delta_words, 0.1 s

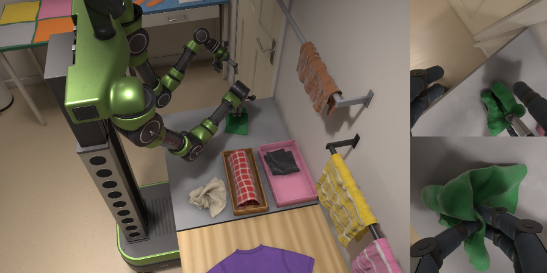R 114 1312 1156, 0 100 0, -2 0 -100, 0, tips 0 -7 145, 12 5 147, -12 6 147. L 74 1195 1342, 30 95 6, 83 -23 -51, 80, tips 0 49 145, 12 -48 147, -12 -49 147. Base. Camera 1397, -3 79 61, 100 3 0

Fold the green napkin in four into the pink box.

R up 24 near 1t500527484i500479489m500478488
